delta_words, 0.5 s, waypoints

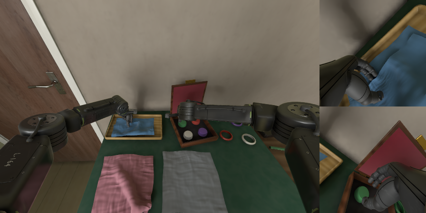R 109 485 461, 2 99 14, 10 -14 99, 30, tips 13 18 104, 20 61 105, 5 61 105, -8 34 55, -18 33 49. L -189 583 504, 0 96 -27, 0 -27 -96, 32, tips 12 -17 104, 20 -61 105, 5 -62 105, -8 -34 55, -18 -33 50. Base. Head 0 41. Camera 608, 0 66 75, 100 0 0

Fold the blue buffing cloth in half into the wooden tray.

R right 0 open 1t500500500m500500501r500500500l500500500 L down 7 near 6 tipaway 18t500500500m500500500r500500500l500500500 B500500500
